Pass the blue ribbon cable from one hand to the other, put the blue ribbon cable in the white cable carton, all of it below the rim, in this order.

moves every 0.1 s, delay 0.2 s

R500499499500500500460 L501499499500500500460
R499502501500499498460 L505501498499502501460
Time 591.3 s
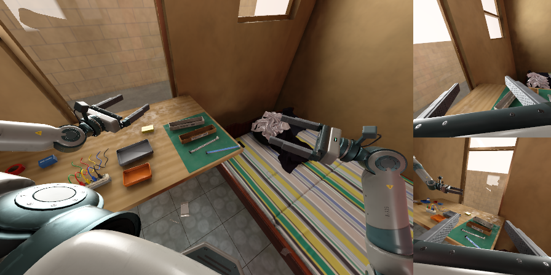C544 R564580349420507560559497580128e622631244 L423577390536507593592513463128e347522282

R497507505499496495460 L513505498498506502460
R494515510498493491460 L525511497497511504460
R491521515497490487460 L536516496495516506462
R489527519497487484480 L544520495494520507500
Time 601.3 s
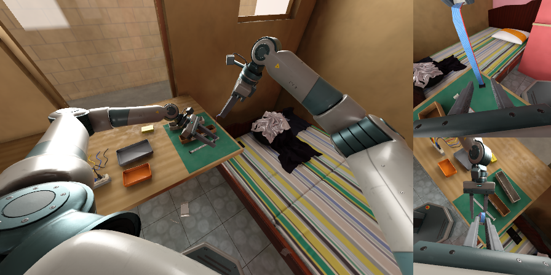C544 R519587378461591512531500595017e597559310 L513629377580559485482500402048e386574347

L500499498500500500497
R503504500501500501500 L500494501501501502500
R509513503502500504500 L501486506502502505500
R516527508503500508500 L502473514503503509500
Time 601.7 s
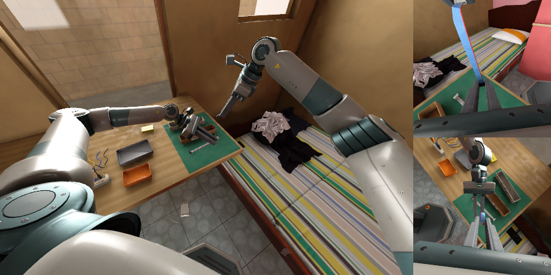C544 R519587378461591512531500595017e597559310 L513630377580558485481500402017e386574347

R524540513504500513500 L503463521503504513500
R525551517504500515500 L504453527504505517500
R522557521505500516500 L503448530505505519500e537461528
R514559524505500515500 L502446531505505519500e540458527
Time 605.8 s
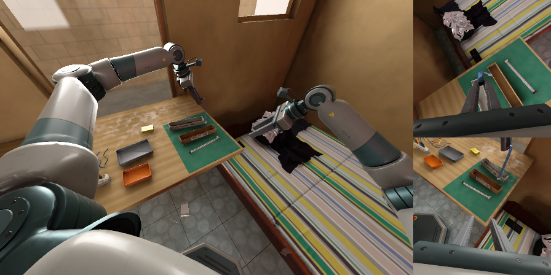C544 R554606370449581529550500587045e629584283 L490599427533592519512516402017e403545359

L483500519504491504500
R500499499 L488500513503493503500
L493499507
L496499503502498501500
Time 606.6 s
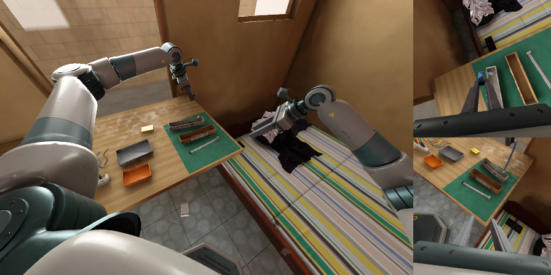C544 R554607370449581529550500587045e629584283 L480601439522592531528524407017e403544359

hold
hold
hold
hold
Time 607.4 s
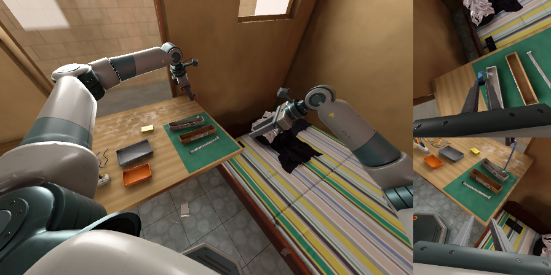C544 R554607370449581529550500587045e629584283 L480601439522592531528525407017e403544359

hold
hold
L503507500498499500500
L505517501497499501500
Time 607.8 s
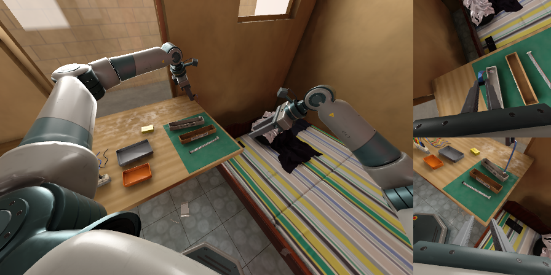C544 R554607370449581529550500587045e629584283 L480601439522592531528525407017e403544359

L507526502496498502500
L505530502495498502500
L497530498494498503500
L486531493493498503500
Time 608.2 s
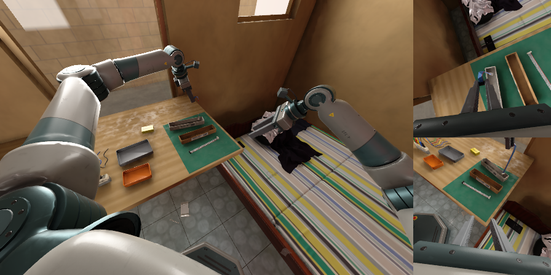C544 R554607370449581529550500587045e629584283 L481605439521593529529522407017e405546361

L474531487492499503500
L465530483491499503500
L461530481490499504500
L461529480490499504500
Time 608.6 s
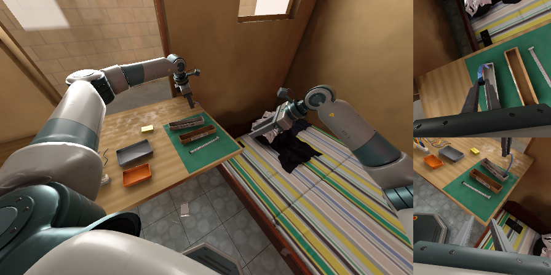C544 R554607370449581529550500587045e629584283 L478616438518596522530516406017e407550361

L460529480490499504500
L462528480491500504500e489506495
L466523483492500503500e491507495
L473518486494500503500e495504498
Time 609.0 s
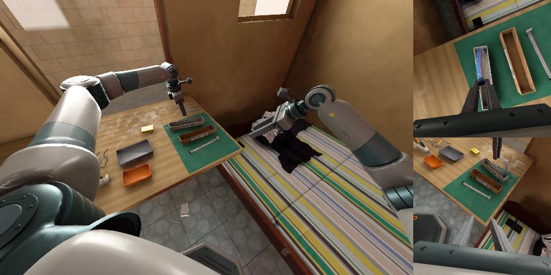C544 R554607370449581529550500587045e629584283 L465626433513598511531507405017e402553359

L483510491496499502500e499505499
hold
L498500497499500500500
hold
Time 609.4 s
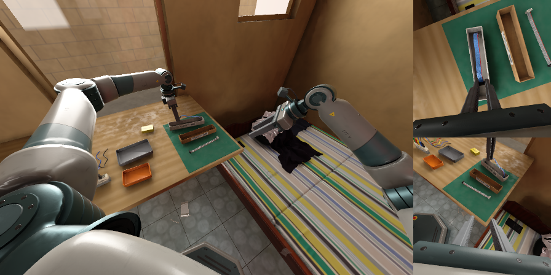C544 R554606370449581529550500587045e629584283 L456632428510599504531501405017e398554357

hold
hold
L496504499500500501500
L491510498500500503500
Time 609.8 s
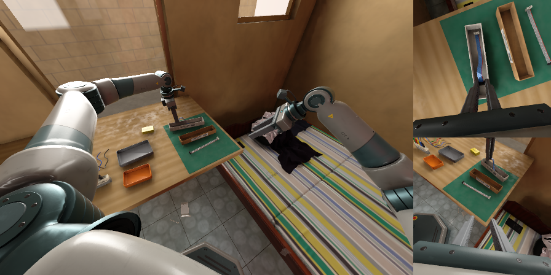C544 R554608370449581529550500587045e629585283 L455635428510599503531500405017e398556357

L488515497
L487515496500500503500
L488515496
L489514495499501502500
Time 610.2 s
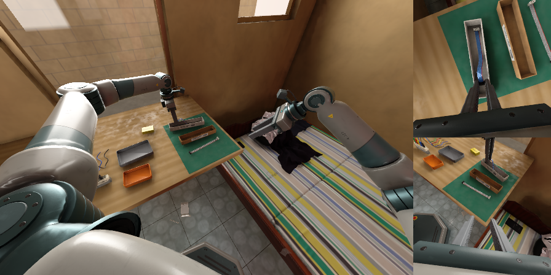C544 R554608370449581529550500587045e629585283 L453638428508600503531500405017e398557357

L490514495
L490512496500500502500
L493508497
L496504497500500501500
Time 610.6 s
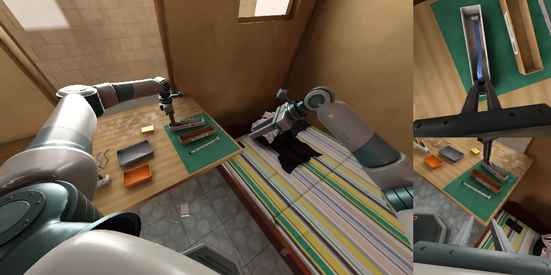C544 R554608370449581529550500587045e629585283 L449643426506600502530500405017e397559356

hold
L500499498
hold
hold
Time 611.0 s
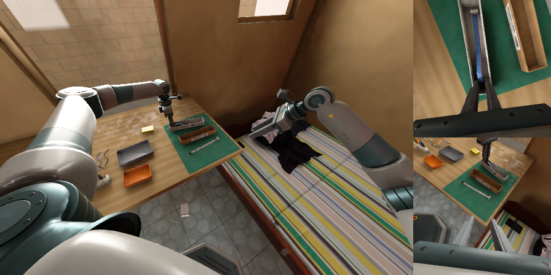C544 R554608370449581529550500587045e629585283 L447645426505600502530500405017e396560356

L500498499500500500510
L500498499500500500503
L500494499
L500485499
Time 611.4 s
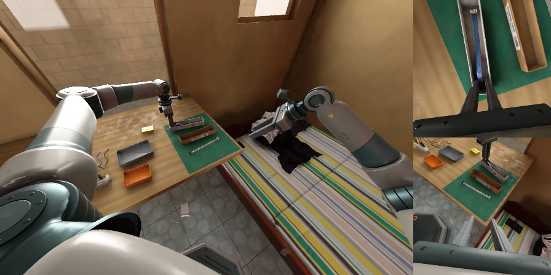C544 R554608370449581529550500587045e629585283 L447645426505600501530500405024e396560356

L500473498
L499462498
L499455497502500500500
L502453494505500499500
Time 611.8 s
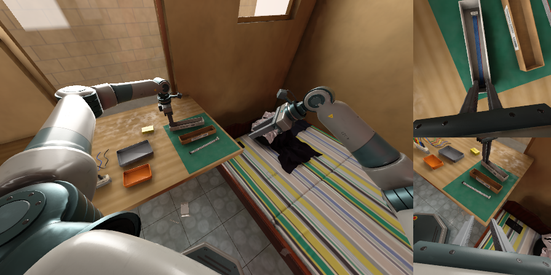C544 R554608370449581529550500587045e629585283 L447642426505600501530500405020e395559356

L505452490509500499500
L509453485515500498500
L513454482519500498500
L514456480521501497500
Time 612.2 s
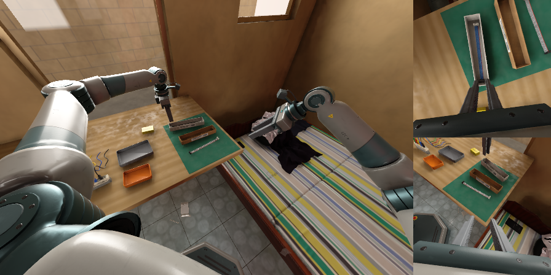C544 R554608370449581529550500587045e629585283 L447628425506600506530504405020e391553353

L514461481519501497500e474490479
L512468484515501498500
L509477489511500498500
L505487493
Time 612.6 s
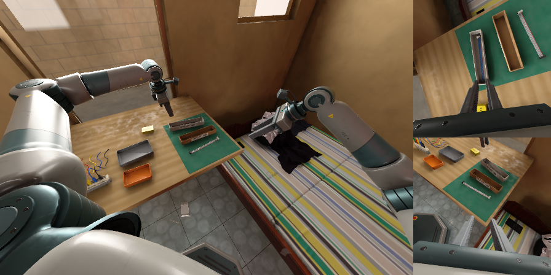C544 R554608370449581529550500587045e629585283 L451613419508596528530524408020e380550345

hold
L501497498
hold
hold
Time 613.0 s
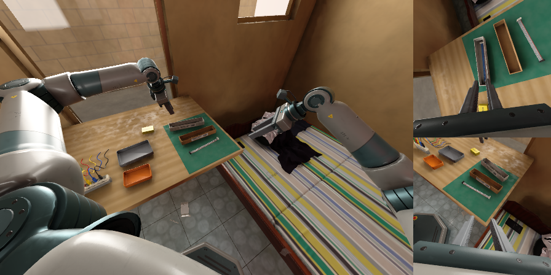C544 R554608370449581529550500587045e629585283 L453608417510592537531533411020e377549343

hold
hold
hold
hold
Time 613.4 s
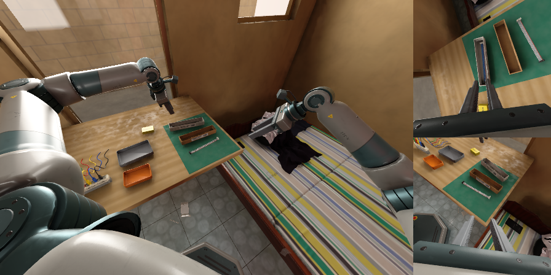C544 R554608370449581529550500587045e629585283 L453608417510592537531532410020e377548343

hold
hold
hold
hold
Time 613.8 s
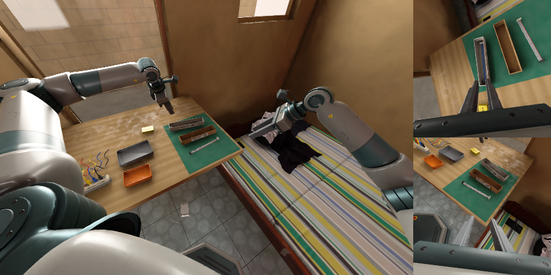C544 R554608370449581529550500587045e629585283 L453608417510592537531532410020e377548343

done
